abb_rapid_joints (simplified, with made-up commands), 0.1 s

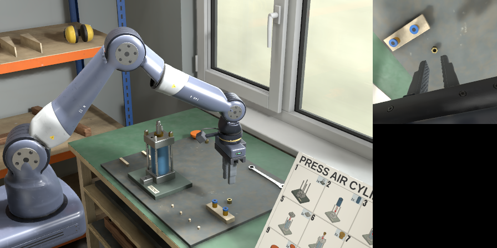R joints 22 52 66 1 62 -9, 571 -204 102, 0 1 -100, 24 97 1, 23. Torso joints 471. Base. Camera -233 -1166 826, 52 76 -40, 82 -57 -2
MoveAbsJ [22.0,52.1,66.4,0.5,61.6,-8.5], v10, fine, tool0;
g_MoveTo 23.0;
Set_torso [470.6];
Set_base [0.0,0.0,0.0];

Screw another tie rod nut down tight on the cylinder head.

MoveAbsJ [22.5,56.5,66.2,0.5,57.7,-18.0], v300, fine, tool0;
Set_base [0.1,0.1,0.0];
